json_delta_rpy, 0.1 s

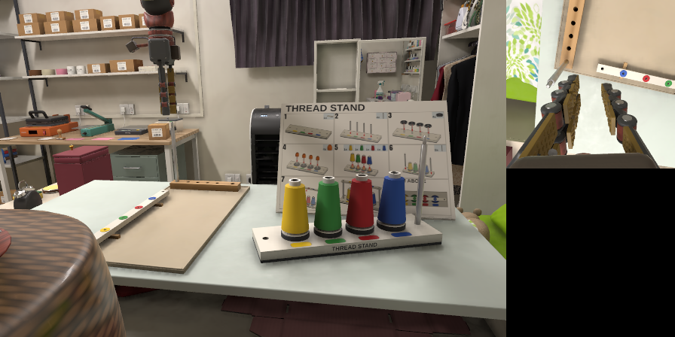R 789 67 1065, -1 0 -100, -98 -21 1, 28. Base. Camera -169 -351 1142, 95 18 -25, 17 -98 -3

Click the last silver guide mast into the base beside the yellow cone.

{"arm": {"position": {"x": 0.6, "y": 0.4, "z": -4.7}, "rotation": {"roll": -0.2, "pitch": 0.2, "yaw": -0.2}}}
